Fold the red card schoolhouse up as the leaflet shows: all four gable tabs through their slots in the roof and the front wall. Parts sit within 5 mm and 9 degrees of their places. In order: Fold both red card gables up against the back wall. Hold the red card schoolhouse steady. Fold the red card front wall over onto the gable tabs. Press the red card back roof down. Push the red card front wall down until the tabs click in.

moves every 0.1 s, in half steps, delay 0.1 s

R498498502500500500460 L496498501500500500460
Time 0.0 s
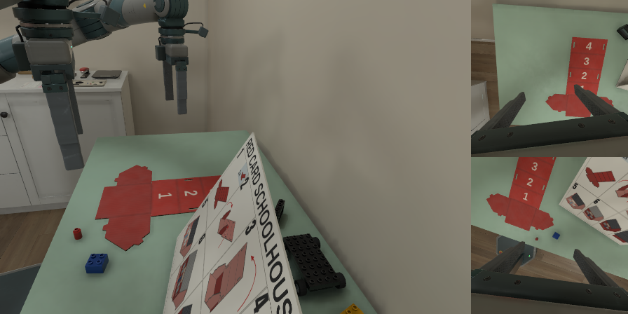C527 R435556357500600500544500410128e406518283 L458566454500600500544500410128e387513499

R504524499500504500460e510524497 L478520501500504500460
R517566494500508500460e517554490 L450552500500508500460
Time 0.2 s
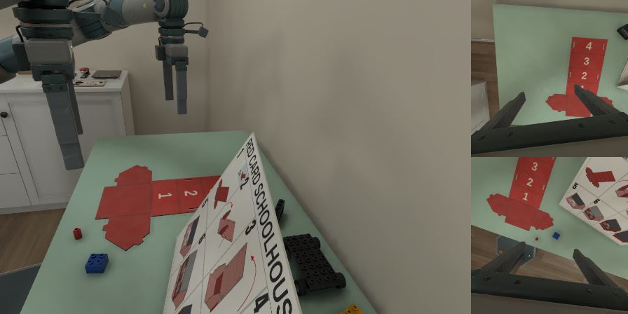C527 R435556357500600500543500410095e406518283 L458567454500600500543500410128e387513500

R527606491500514500460e516570484 L423584501500514500500
R533628490500516500460 L409600501500516500500
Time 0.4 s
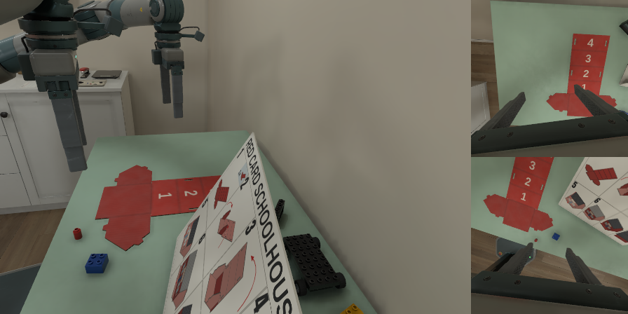C527 R436561356500600500541500409071e407520283 L455571454500600501541500409123e387513502

R533632490500516500460 L405604500498518502460
R534634488500516498460 L401604500498518502460
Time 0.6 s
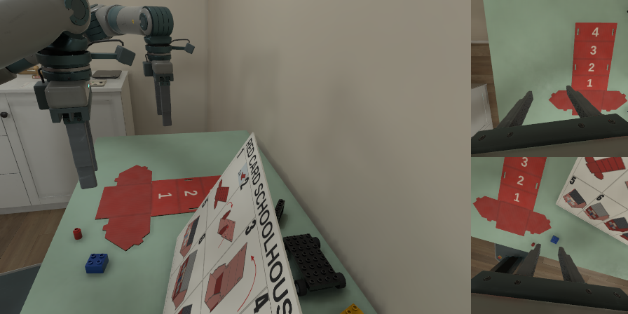C527 R439572356499600500537500407031e408526281 L448579454501600501537501407073e385516510

R534634488500518498483 L403606500498518502460
R536634488500518498500 L401606500498516502460
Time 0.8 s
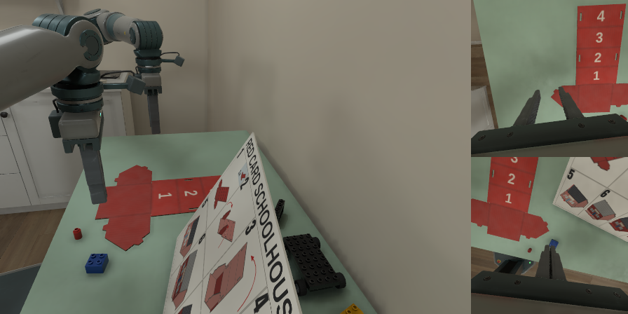C527 R442583355499600500533500405000e409532279 L440588454501600500532500405033e383519516

R531620490500516498500 L411596499498514502473e488540545
R525598491500512498500e505544495 L425578501500512502500e492534533
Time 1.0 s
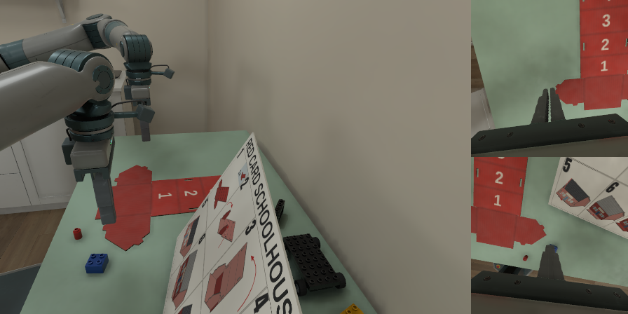C527 R445594354499600500528500404000e409537278 L432597454501600500528500404000e382523521

R517566494500508498500e504532497 L450550500e496522520
L470526500500506500500e499516510
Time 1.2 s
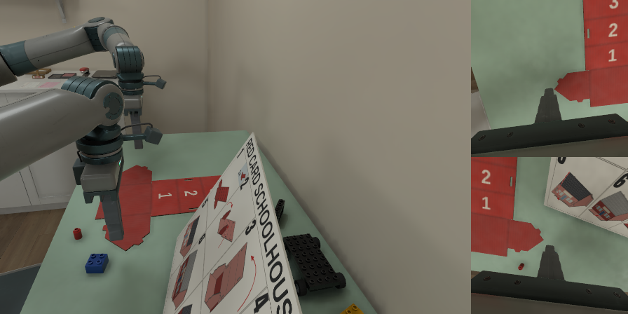C527 R448602353499600500525500403000e409541278 L427603454500600500525500403000e381526525

R502512498
hold
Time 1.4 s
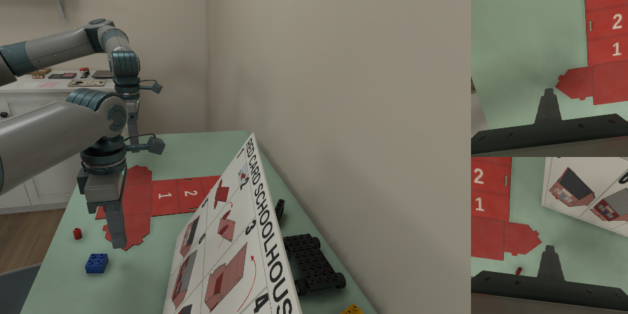C527 R449606353500600500523500403000e409544278 L424606454500600500523500403000e381527526

L498498502
hold
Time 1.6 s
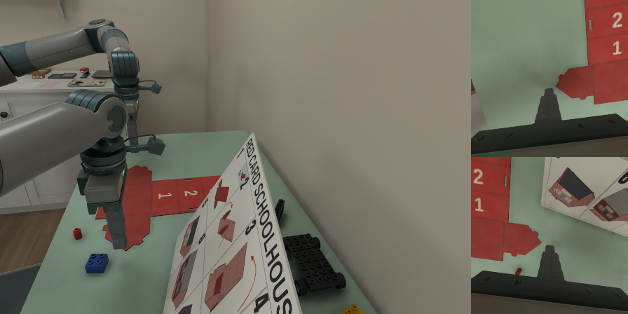C527 R448606352500600500523500403000e409544277 L424605454500600500523500403000e380527526

hold
hold
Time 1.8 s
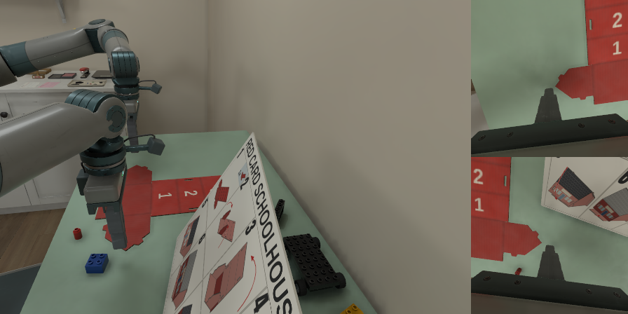C527 R448606352500600500523500403000e409544277 L424605454500600500523500403000e380527526

R496496501
R496494503 L496496501
hold
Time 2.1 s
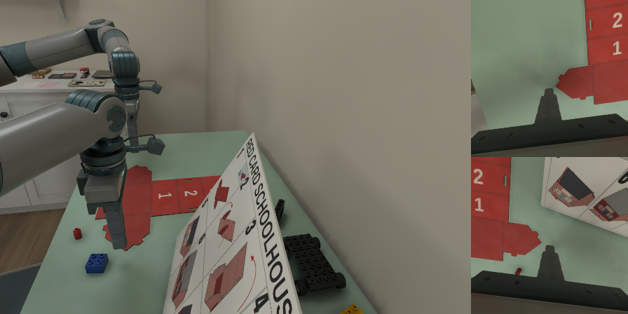C527 R448606352500600500523500403000e409544277 L424606454500600500523500403000e381527526

hold
hold
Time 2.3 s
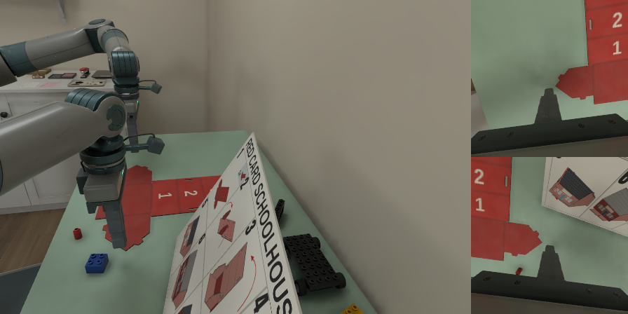C527 R448605353500600500523500403000e409544278 L424605454500600500523500403000e380527526

R498502502 L498502500
R499522506 L500522500
R501544512 L502544498500498500500
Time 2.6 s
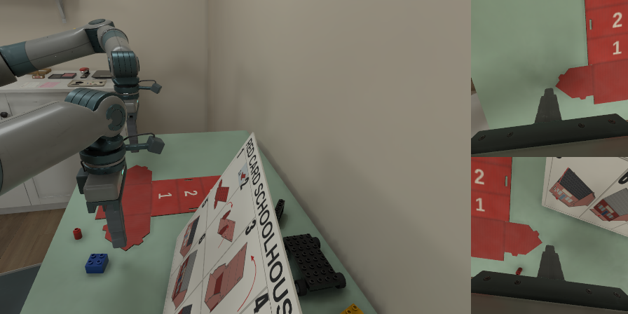C527 R448605353500600500523500403000e409544278 L424605454500600500523500403000e380527526

R500558514 L502558498
R499556512 L502558496
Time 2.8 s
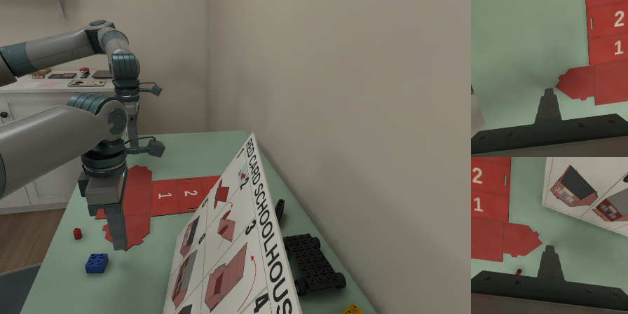C527 R448608353500600500523500403000e410544278 L424608454500600500523500403000e381529526

R494540513 L501544490
R492522517 L502524482
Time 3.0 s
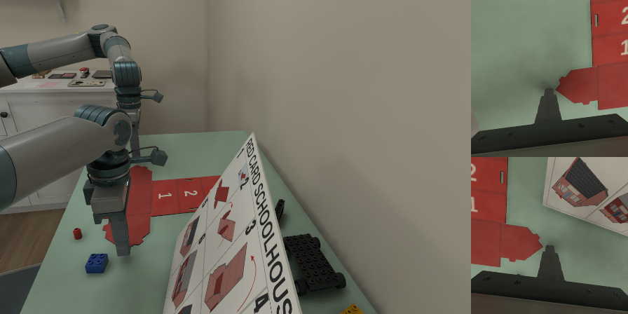C527 R449614355500600500523500403000e411545279 L425614453500600500524500403000e383533526

R492500517 L500500484
R495488511 L499490490
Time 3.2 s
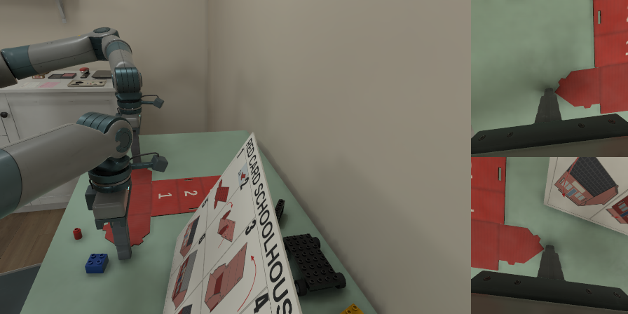C527 R448616356500600500523500403000e412544280 L425616452500600500524500403000e384534524

R498484500 L498486500
R501486494 L495488505
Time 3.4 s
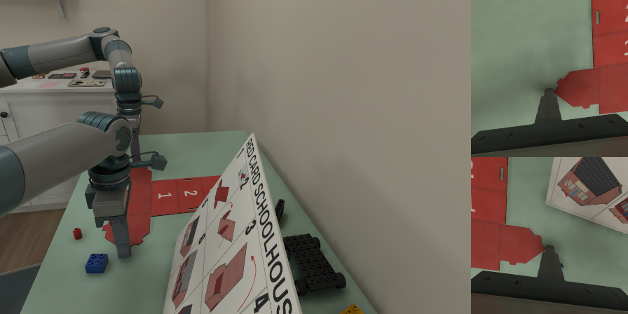C527 R448615356500600499523499403000e412544280 L425615452500600501524501403000e384533524

R499500492 L495500507
R499512494 L495514505
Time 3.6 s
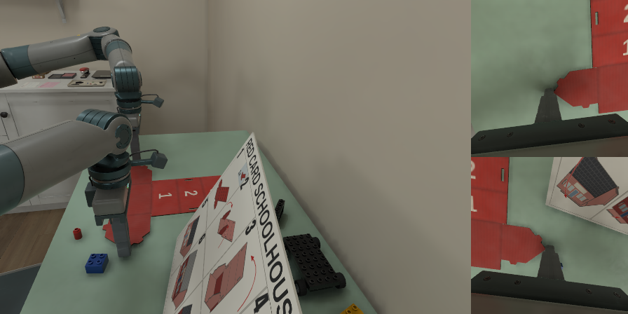C527 R448614356500600500523500403000e411545279 L425615452500600500524500403000e383533525

R498516504 L498516498
R497508512 L501508490
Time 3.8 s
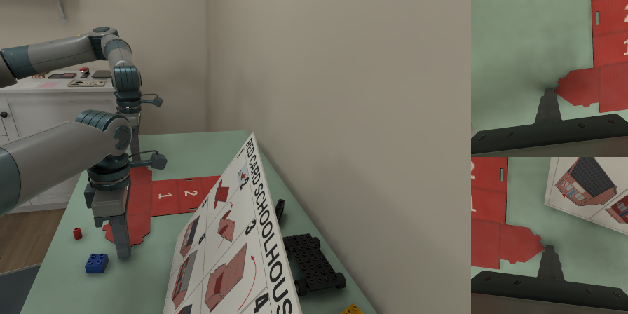C527 R448615355500600500523500403000e411545279 L425615452500600500524500403000e383534525

R496496514 L501498488
R497488512 L501488488
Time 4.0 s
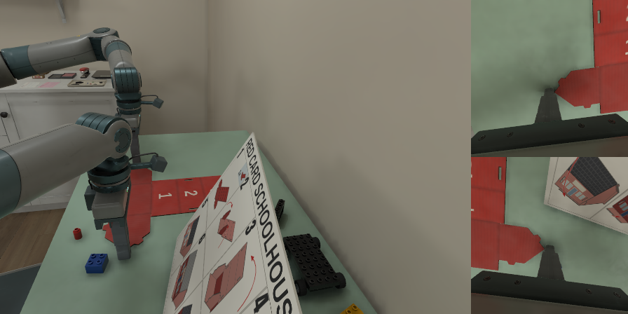C527 R448616355500600500523500403000e412545279 L425616452500600500524500403000e383534525

R497476508504500500500 L501478492494500499500e496488501
R495464507510498501500 L499466492488500497500
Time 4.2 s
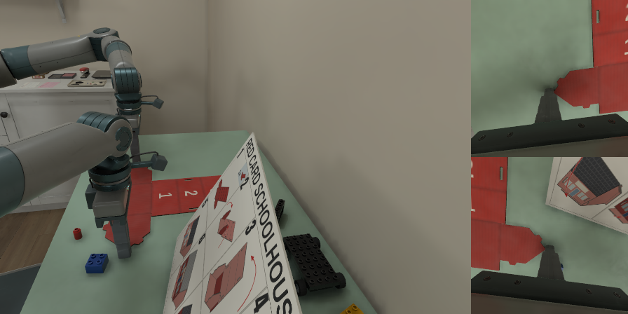C527 R448616356500600499523499403000e412544280 L425616452500600501524501403000e384533524

R493454511522498505500 L499456490479500493500
R492450515533500508500 L498452486467500492500
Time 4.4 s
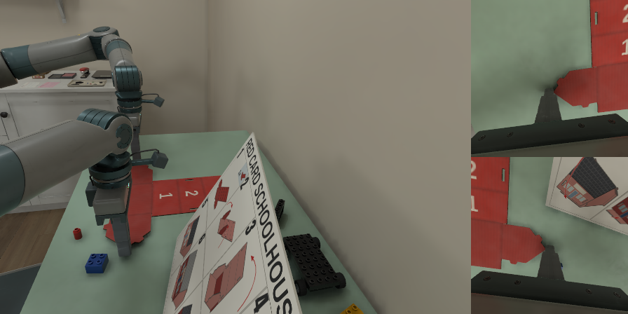C527 R448613356500600502524502403000e411545278 L426613451500600498524498403000e382532526

R493448521541500511500 L502448482459500489500
R493448527547500512500 L503446474453500488500
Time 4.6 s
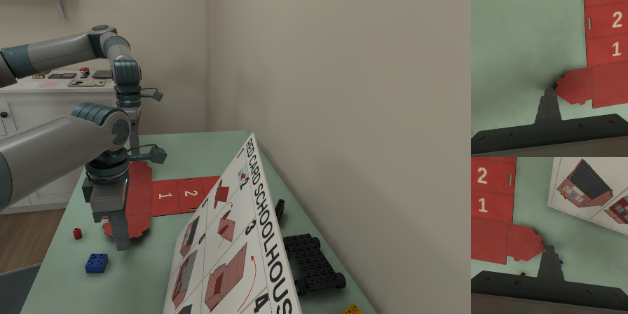C527 R448610357498600508524508403000e409546277 L426610451502600492524492403000e381532529

R489446537549500510500 L507446463451502488500
R486448549551500510500 L510448453449502488500
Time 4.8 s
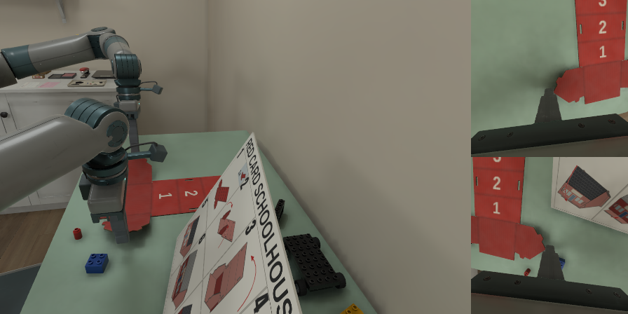C527 R448606358495598520523520405000e405549274 L426606449505598480523480405000e377535534

R482450564551500510500 L514452435449502488500
R480456578549500512500 L517458424451500488500
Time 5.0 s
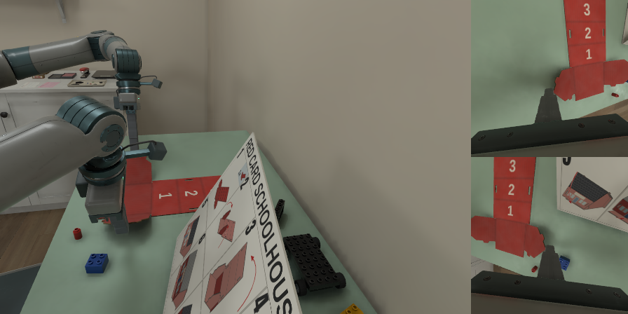C527 R447601361492594533522534409000e402551272 L427601447508594467522466408000e374538539

R480458582539500509500 L518460418461500491500e508536497
R477464586525500507500 L516464415473500493500e523520477
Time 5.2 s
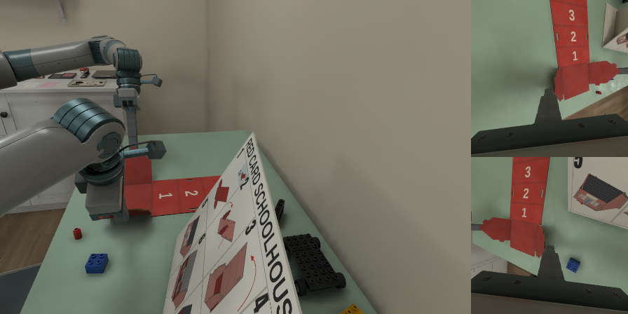C527 R445597369488587548520550416000e401553271 L429598439511587452520451415000e373544541

R475472588514500504500 L519470412484500496500e538500454
R473482591 L519482410
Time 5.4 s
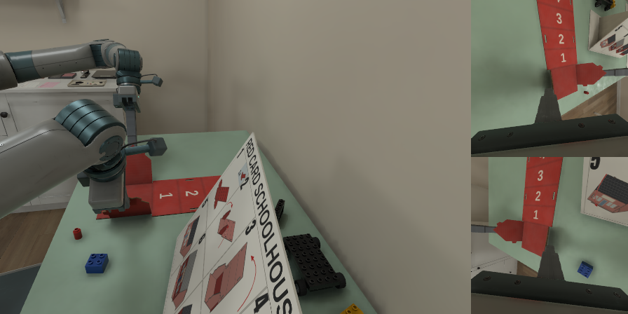C527 R444595374487584553520555419000e401552272 L430595434513584447520445418000e374544540

R472496595 L522496406
R474506594 L522508404
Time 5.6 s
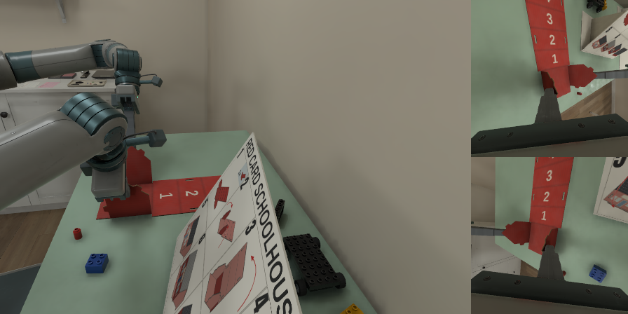C527 R442593383486582555519557420000e407548276 L432593425513582445519443420000e380544533

R480508568 L520526406
Re520482517 L519542412
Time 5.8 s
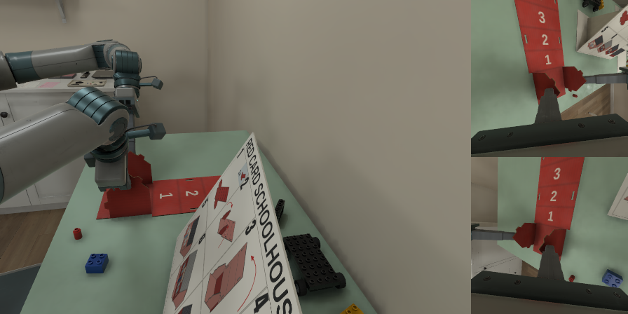C527 R440594389486582555519557420000e409546277 L433594419513582444519443420000e382544530

R494500513502500498500 L516556419
L513564429
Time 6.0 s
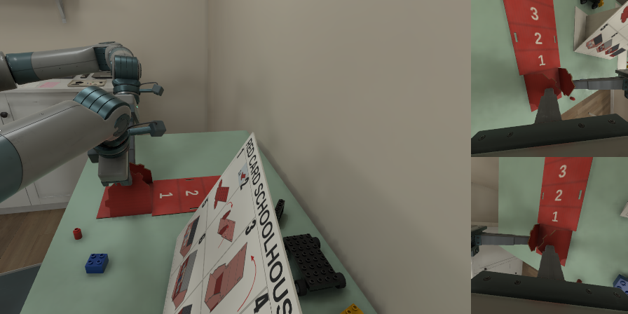C527 R439595393486582555519557420000e412544280 L435597411513582444519443420000e386545523

L509568447
L506566465
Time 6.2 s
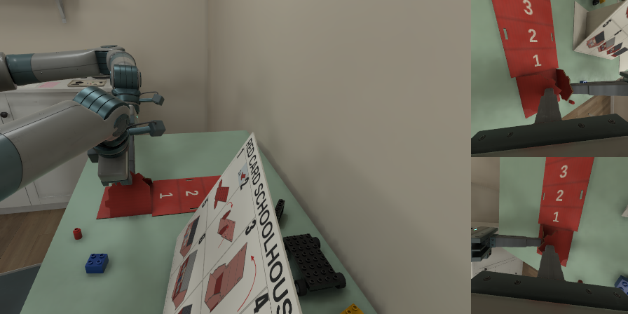C527 R439595394486582555519557420000e412544280 L437602405513582444519443420000e389548518

L502548482
hold
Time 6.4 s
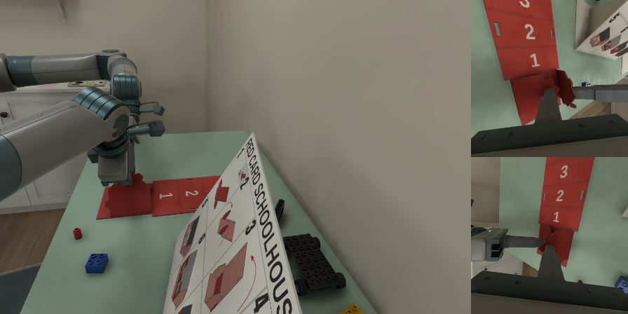C527 R439595394486582556519557420000e412544280 L438609401513582444519443420000e391552514

hold
L498500500
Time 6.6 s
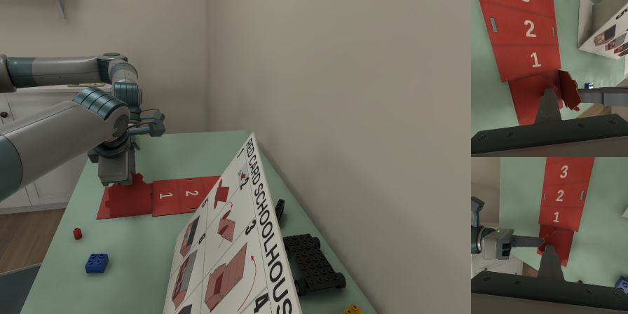C527 R439595394486582556519557420000e412544280 L438611400513582444519443420000e391553514

hold
hold
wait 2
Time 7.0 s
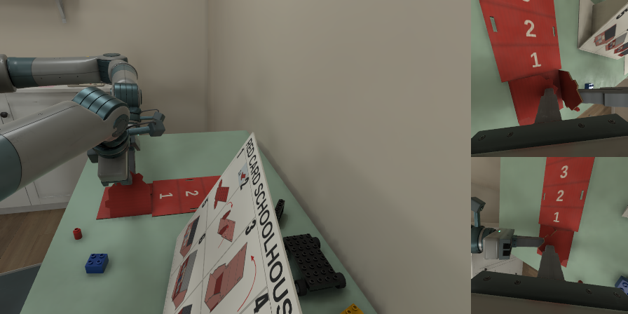C527 R439595394487582556519557420000e412544280 L438611400513582444519443420000e391553514

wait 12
L498496502
L495478505
L494454515
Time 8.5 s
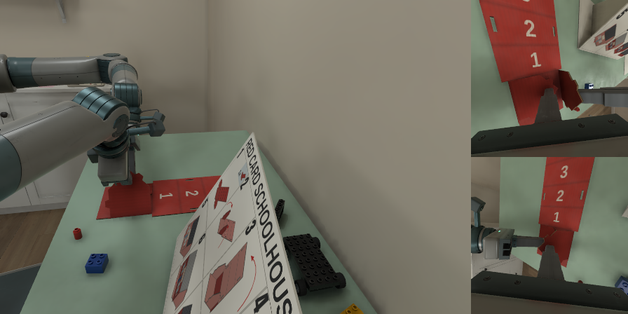C527 R439595394487582556519557420000e412544279 L438611400513582444519443420000e391553514

L490434533
L486426551e477456541
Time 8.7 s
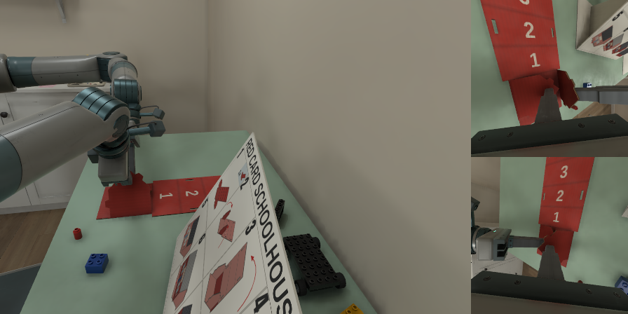C527 R439595394487582556519557420000e412544279 L438607401513582444519443420000e391552515

L482430566
R495500505 L479436574
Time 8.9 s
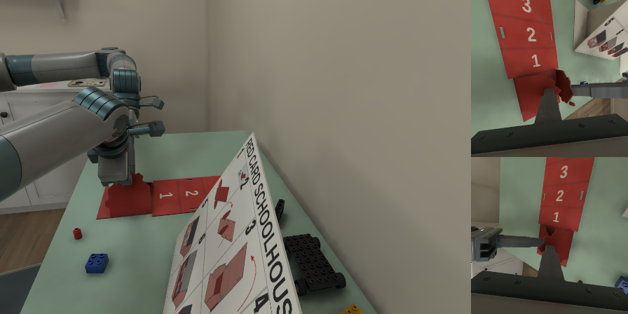C527 R439595394487582556519557420000e412544279 L437601406514582444519443420000e389548518

R490516529 L483456556
R485534555 L487474537
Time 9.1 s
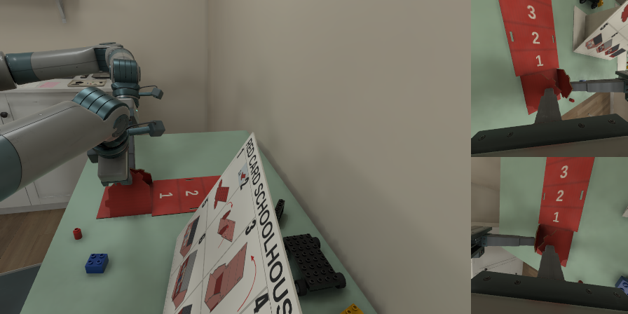C527 R439595394487582556519557420000e412544280 L435596412514582444519443420000e386545523

R481554570 L490486535
R482566568e550478550 L484488548
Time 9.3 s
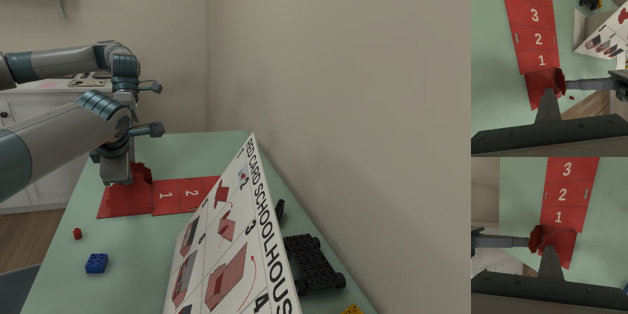C527 R438598399487582556520557420000e414543281 L434594414514582444519443420000e384544526

R484570552 L462496562494500499500
R485566537 L438506561488500497500
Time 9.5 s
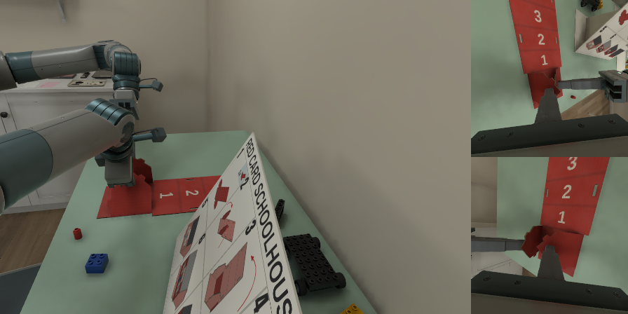C527 R437604404486582556519557420000e418541286 L433594418513582444519443420000e383544529

R491546521 L411526535482500496500
R495524509 L395542503478500495500e447558568
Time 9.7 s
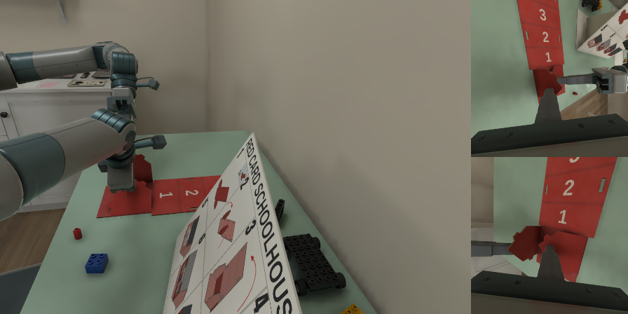C527 R436609407486582556520557420000e421541288 L428595423514580441519440423000e379546535

L410560463478500495500
L439574438480500496500
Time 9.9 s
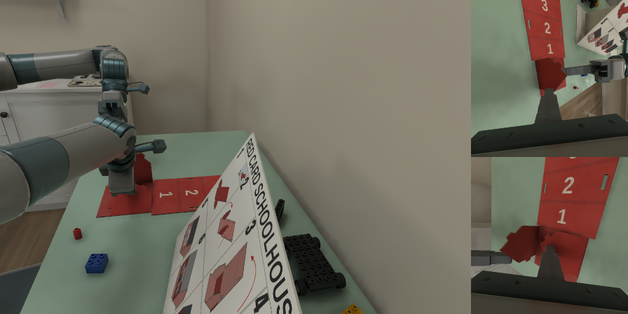C527 R436611408487582556520557420000e422541289 L418599423516575436518434427000e372552543

L476576433
L501570444
